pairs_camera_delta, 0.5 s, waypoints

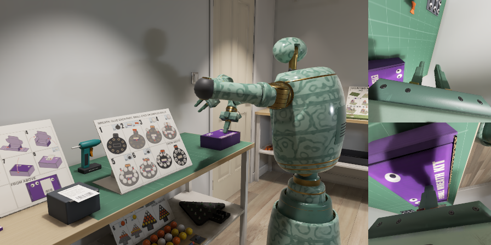R 249 54 1707, -30 93 -23, 78 10 -62, 0. L 78 -81 1537, -59 56 58, -52 -81 26, 26. Base. Camera 1249, -1 -98 -18

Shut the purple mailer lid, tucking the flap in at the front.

R: position x=+8 y=-47 z=-2 rotation rx=+1.1 ry=+1.1 rz=-0.7 grip=+1 | L: position x=+0 y=+0 z=+0 rotation rx=+0.0 ry=-0.1 rz=+0.0 | base forward=+0 left=+0 turn_left=+0.0
